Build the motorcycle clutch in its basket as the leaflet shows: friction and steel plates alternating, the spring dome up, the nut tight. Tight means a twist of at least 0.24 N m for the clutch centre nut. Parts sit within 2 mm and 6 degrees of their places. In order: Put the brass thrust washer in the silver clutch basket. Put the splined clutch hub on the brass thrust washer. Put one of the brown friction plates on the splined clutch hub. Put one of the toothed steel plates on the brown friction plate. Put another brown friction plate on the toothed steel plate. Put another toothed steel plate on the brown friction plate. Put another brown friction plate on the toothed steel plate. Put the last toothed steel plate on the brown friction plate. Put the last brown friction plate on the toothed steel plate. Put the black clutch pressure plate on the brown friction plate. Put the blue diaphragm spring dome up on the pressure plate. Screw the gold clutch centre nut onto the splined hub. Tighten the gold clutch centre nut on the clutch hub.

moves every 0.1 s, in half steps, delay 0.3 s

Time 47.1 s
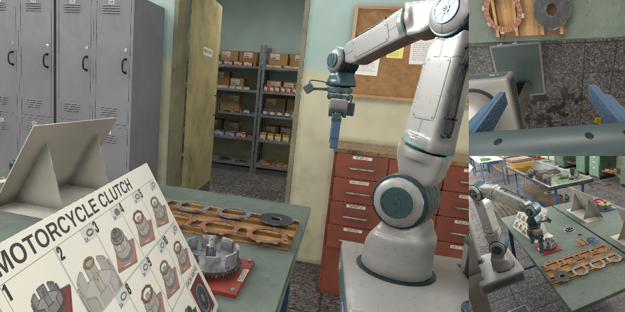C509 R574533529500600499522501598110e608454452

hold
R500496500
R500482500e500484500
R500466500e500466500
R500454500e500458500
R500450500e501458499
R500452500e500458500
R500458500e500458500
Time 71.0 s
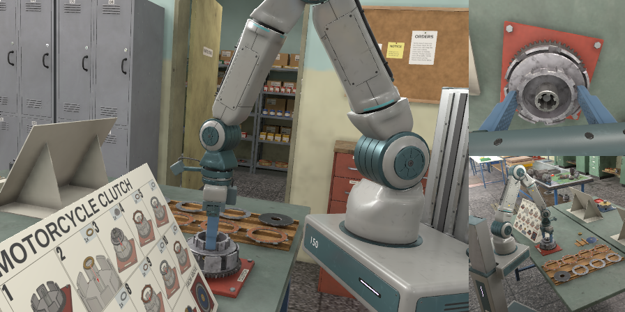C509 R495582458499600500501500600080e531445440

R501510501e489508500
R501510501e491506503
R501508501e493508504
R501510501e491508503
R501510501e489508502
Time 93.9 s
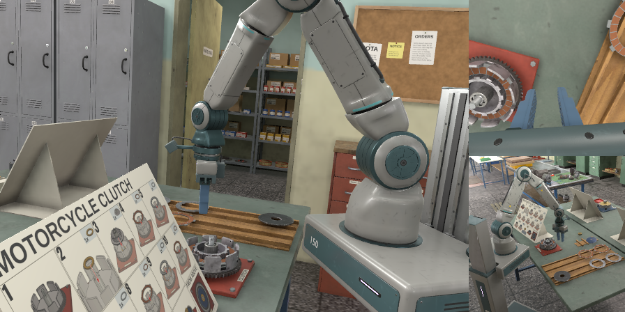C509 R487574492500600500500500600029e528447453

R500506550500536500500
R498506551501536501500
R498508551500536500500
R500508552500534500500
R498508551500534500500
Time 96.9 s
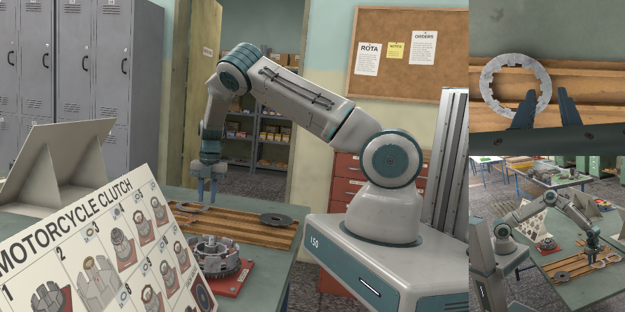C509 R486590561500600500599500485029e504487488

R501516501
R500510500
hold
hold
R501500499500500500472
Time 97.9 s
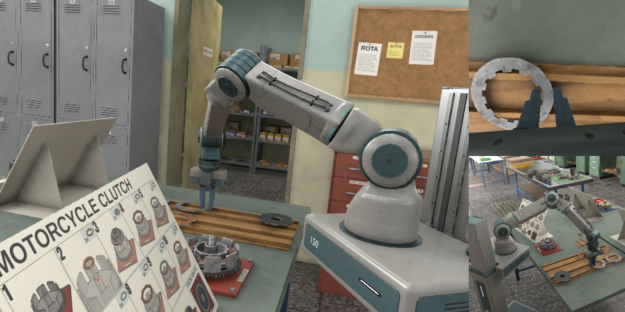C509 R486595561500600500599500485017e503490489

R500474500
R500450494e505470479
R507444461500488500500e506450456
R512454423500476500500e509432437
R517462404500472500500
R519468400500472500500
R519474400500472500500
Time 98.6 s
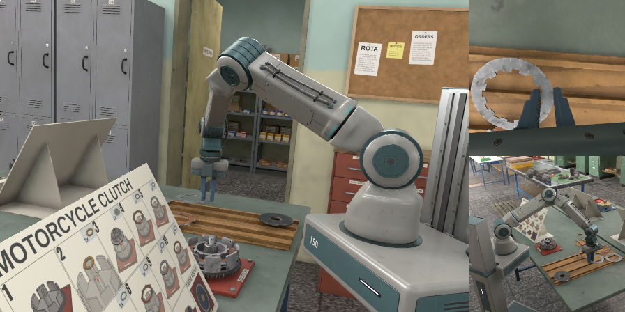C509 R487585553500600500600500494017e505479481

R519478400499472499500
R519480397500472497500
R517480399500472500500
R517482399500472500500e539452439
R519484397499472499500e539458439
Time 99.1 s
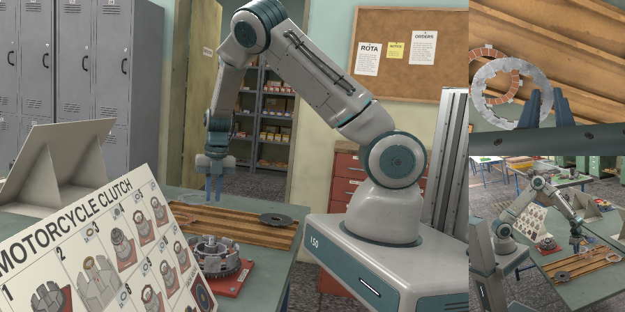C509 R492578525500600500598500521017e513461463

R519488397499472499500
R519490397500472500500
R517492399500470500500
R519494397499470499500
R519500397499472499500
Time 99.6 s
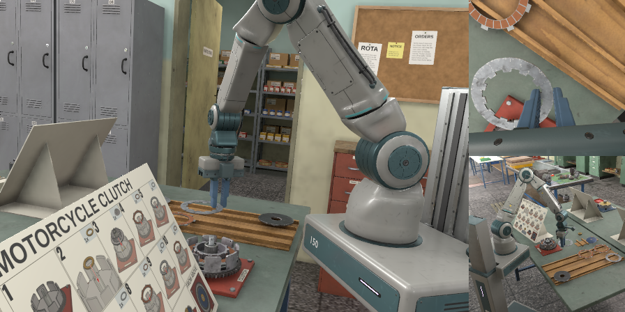C509 R498575497500600500589500546017e525449447

R517506401500474500500
R514510416500478500500
R510512435499482501500
R507508466497490500500
R502502490
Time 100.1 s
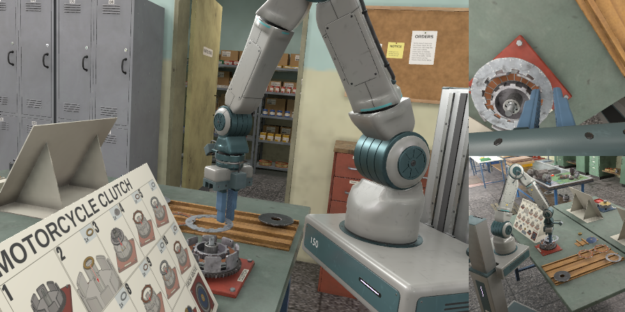C509 R502576470500600501574499567017e536443437

hold
R500500500
R501502501
R501518499
R502534496500502500500
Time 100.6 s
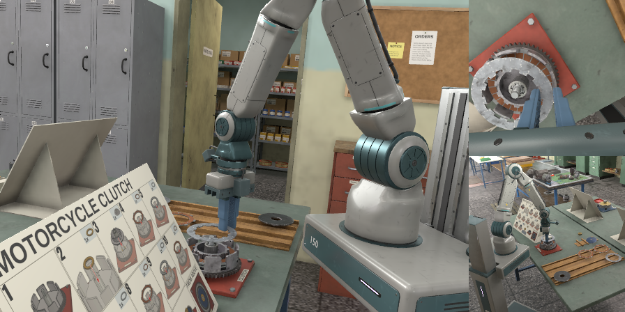C509 R503577466500600500571500571017e536443436

R500532497
R500520500500500500510
R500508500500500500507
R500502500
hold
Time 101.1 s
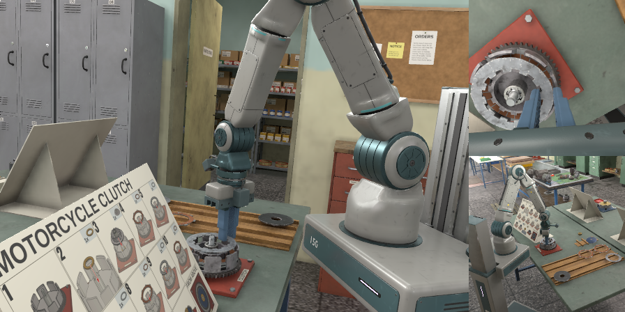C509 R503583466501600500571499570027e531446438

hold
hold
R500472500
R497448506501502501505
R486452535501514501500e524488491
R472472570500526500500e487508507
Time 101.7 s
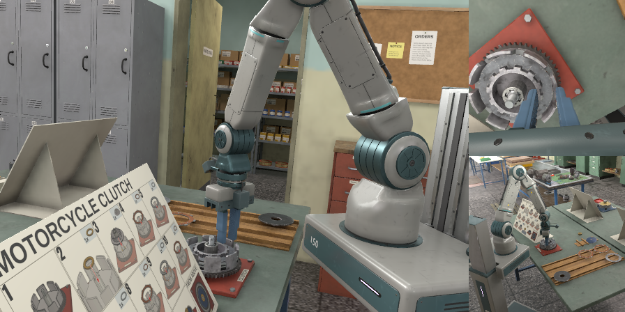C509 R503579466500600500572500570026e532445437

R462490588499532499500e458522520
R463502592500534500500
R465512591500534500500
R465518588500534500500
R463522587501534501500
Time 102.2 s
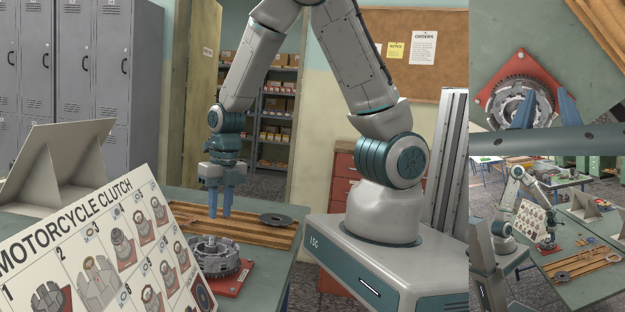C509 R495574486500600500587500549029e529447440

R465524585501534501500
R466526587500532500500
R466530587500532500500
R465534585501534501500e449564545
R466534581501534501500e455564543
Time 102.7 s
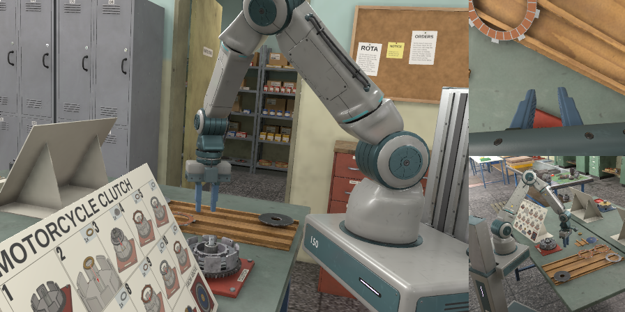C509 R485581510501600500598499519029e513460451

R473532567501528501500e466556540
R480526552501520501500
R489514527501512501500
hold
R500500500
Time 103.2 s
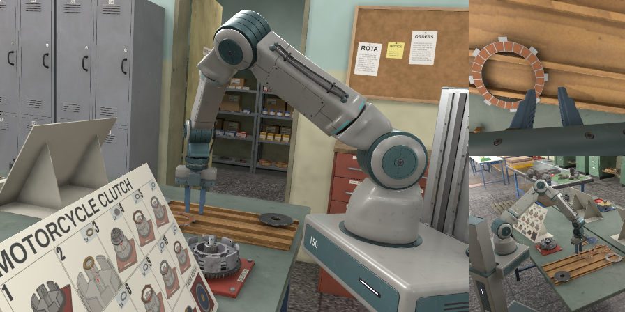C509 R478589527500600500600500494029e502476463

hold
R500502500
R500516497
R500530494
R499528496
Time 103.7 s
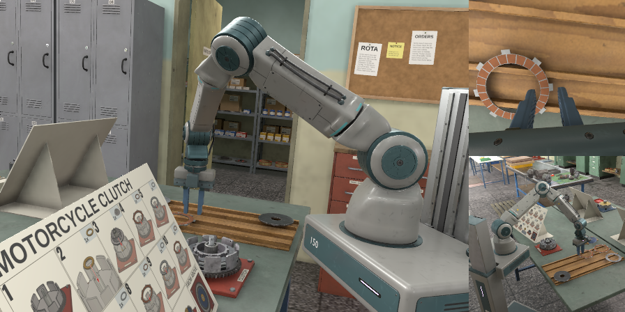C509 R478589528500600500600500492029e501476463

R499518499
R500508500
R500504500
hold
hold
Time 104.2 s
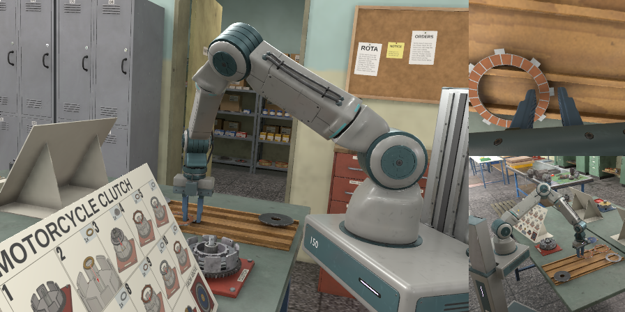C509 R477595527500600501600500492029e500479464

R500500500500500500471
hold
hold
hold
hold
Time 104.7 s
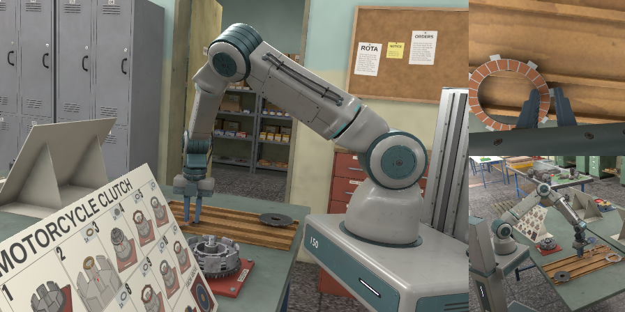C509 R477595527500600501600500492020e500480465

hold
R500474500
R503450494
R517442465500492500500
R532450434499484499500
R536458416499480499500e539436442
R539464413500478500500e543440440
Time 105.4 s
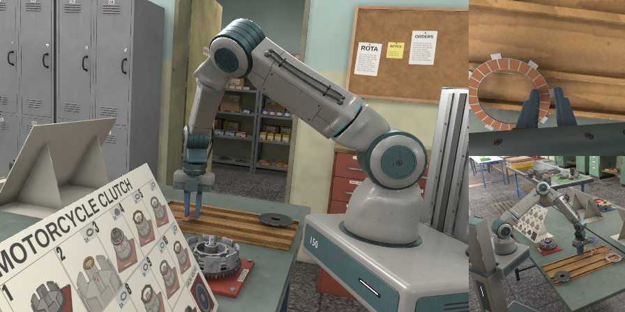C509 R478589526500600501600500493020e503473461

R539470413500478500500
R539474411499480499500
R539476411499480499500
R539480411500480500500
R542484411500480500500
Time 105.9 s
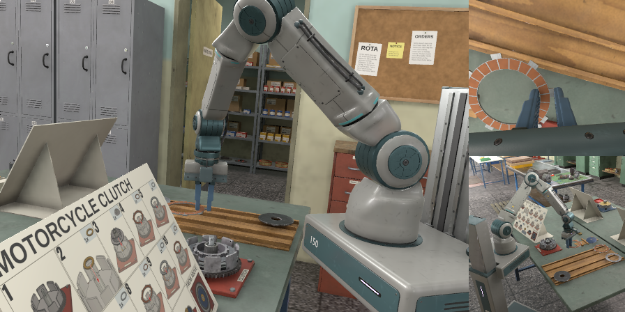C509 R488578503499600500599501513019e516456446

R541490409500480500500
R540496408499480499500
R539502411499480499500
R535508426500482500500
R526514446500486500500
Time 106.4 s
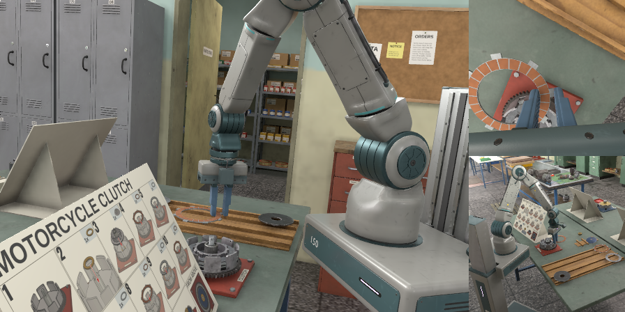C509 R500574478499600500595501531019e533445435

R512510469
hold
hold
R500500500
R500504500
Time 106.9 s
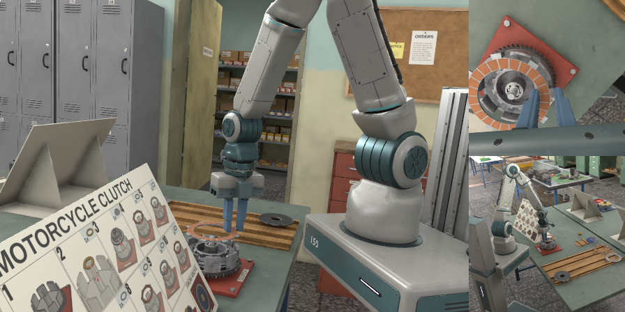C509 R507577463500600500591500543019e538442432

R501520499e479512498
R501536499500498500500e465520503
R500532500e469518510
R501520501500500500510
R501508501500500500507
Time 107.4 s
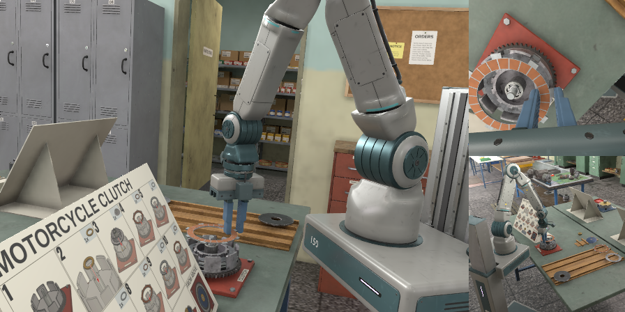C509 R507580463500600500590500543019e534445432

R500502500
hold
hold
hold
R499454499
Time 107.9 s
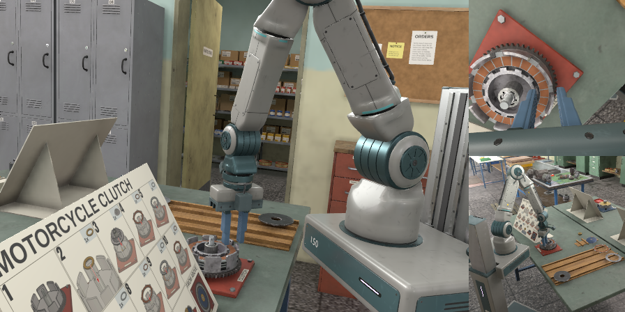C509 R507583463500600500590500543026e531446433

R499416499
R501436499
R501478501
hold
hold
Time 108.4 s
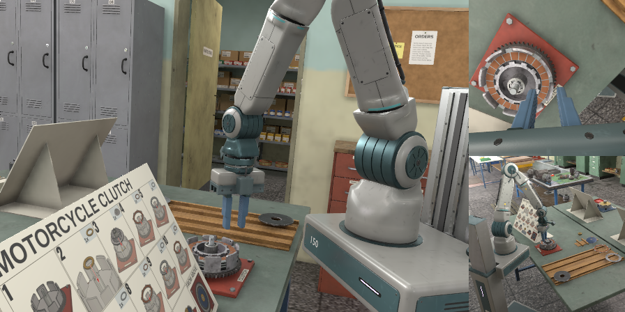C509 R507572463500600500590500543026e543440430

hold
hold
B500500496
B500500485
B500500469
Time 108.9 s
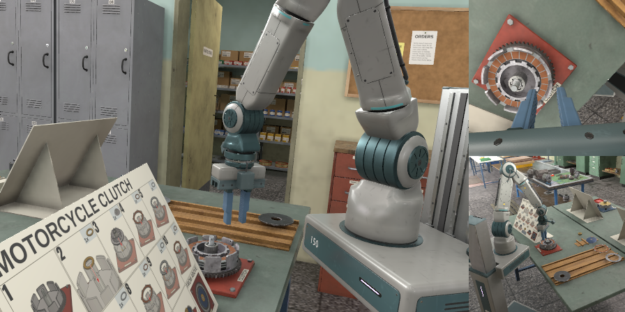C509 R507572463500600500590500543026e543440430

R499500501 B500500452
R500500503 B500500440
R500500503 B500500433
B500500431
B500500431
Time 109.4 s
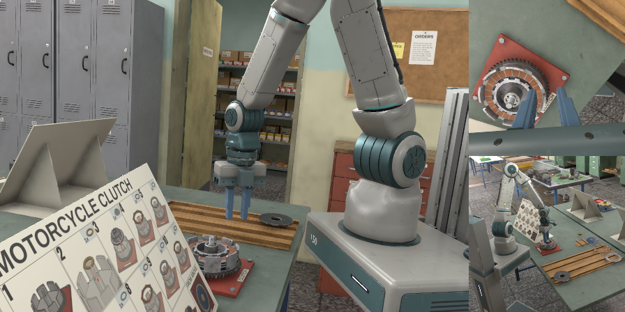C509 R509572475500600500595500531026e540440437

B500500435
B500500444
B500500457
B499500472
B499500488
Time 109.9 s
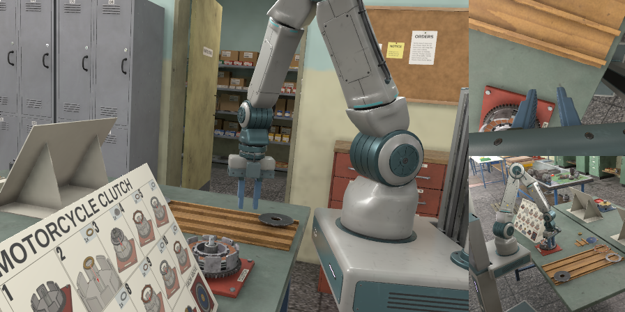C509 R518572497500600500600500505026e538440452

R500500497
hold
hold
hold
hold
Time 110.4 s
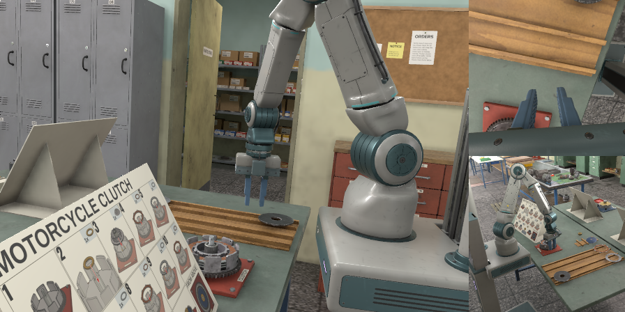C509 R519572499500600500600500502026e538440455

R469504532500504500503
R439508563500508500500
R426512576500508500500
R427512574500508500500
R430514571500508500500
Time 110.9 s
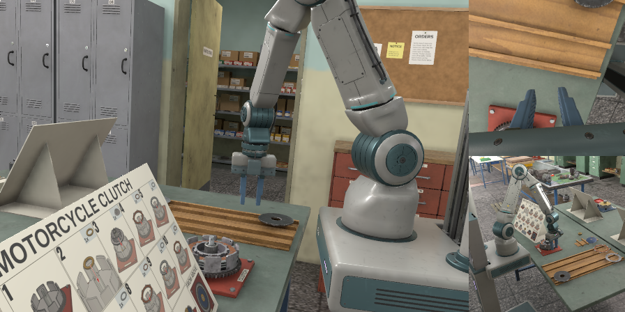C509 R511573508501600500600499498029e532444457

R428516573500510500500
R427516574500510503500
R428516573500508503500
R430518571501508501500
R428520573501508501500e454568538
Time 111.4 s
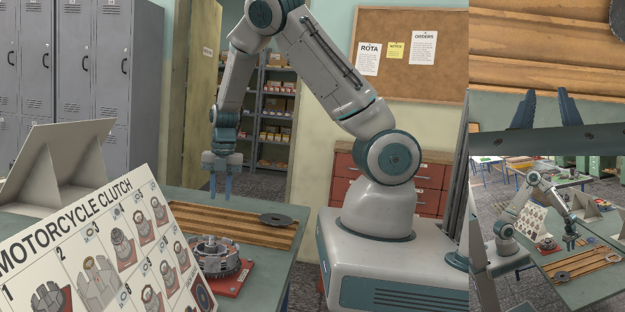C509 R491577528500600500599500490029e514458466

R427520571501508501500
R427520571501510501500
R428520573501510501500
R430522571499508501500
R430524571499508501500
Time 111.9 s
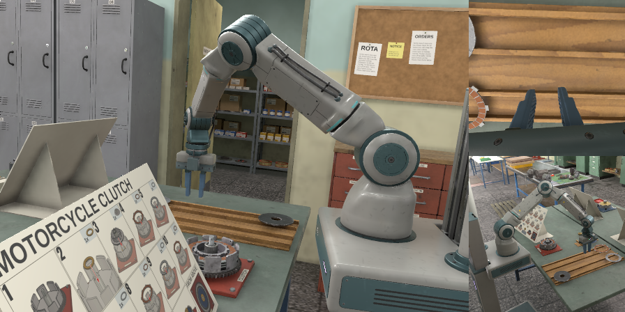C509 R473581546501600500598499482029e502477478

R433526572501508501500
R443526559501508501500
R456520544501506501500
R474510525
hold
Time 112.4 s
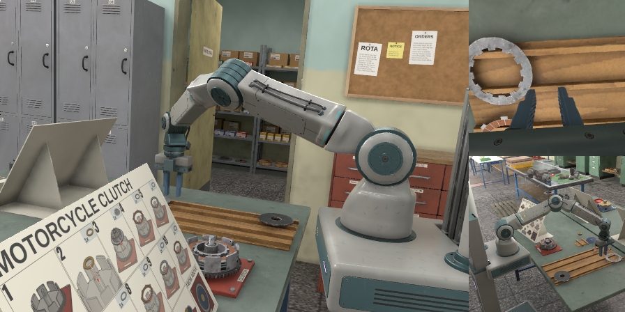C509 R454589566501600499597499474029e499500495

hold
hold
hold
R500500500
R501508501
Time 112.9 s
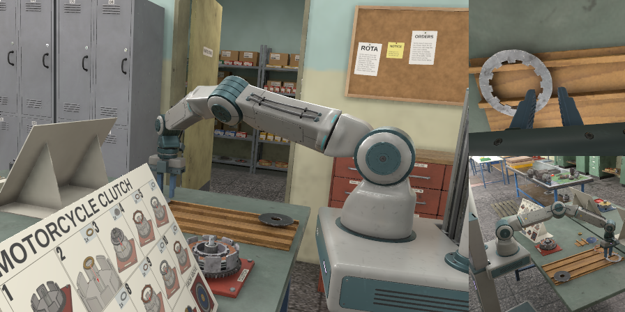C509 R452589568501600500596499474029e499505499

R503524503501502501500
R501530504
R500522503
R501514501
hold
R500502500
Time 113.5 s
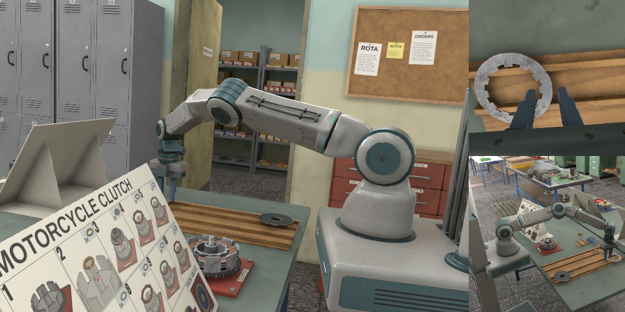C509 R452594569500600501596500473029e499508500

R500500500500500500471
hold
hold
R500500500
hold
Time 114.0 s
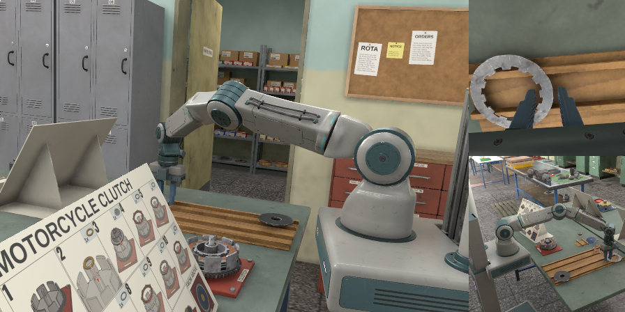C509 R452595569500600500596500473017e499509500

hold
R500474500
R502450496500498500500
R515446469500484500500
R529460440500472500500e491422435
R535470423500466500500e495418428
R536474422499464499500
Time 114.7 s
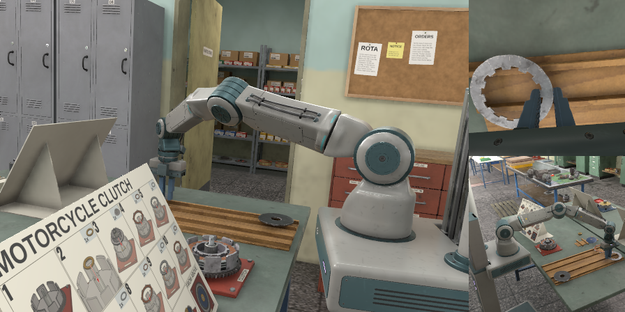C509 R453589568500600501597500475017e499501497

R538478423499464499500
R538480423500464497500
R536482422500464497500
R535482420500464500500
R536484422500464500500
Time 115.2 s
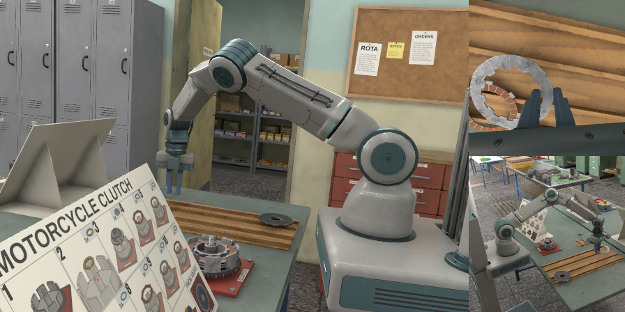C509 R462582547499600500600501507017e501479479

R536484422499466499500
R536486422499466499500
R538488423500466500500e535452456
R539488422500464500500
R538490420499464499500
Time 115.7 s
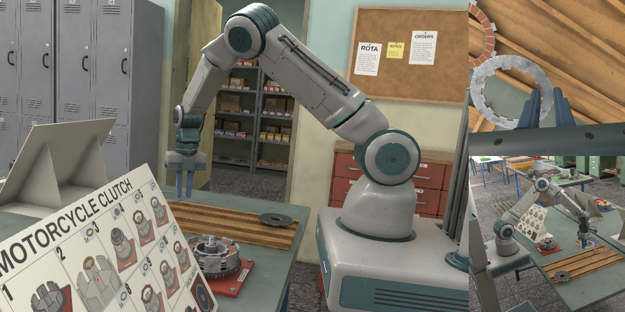C509 R473577524500600500590500543017e510463467

R536492422499466499500
R536492422500466500500
R536492422500464500500
R536494422500464500500
R536498422500466500500
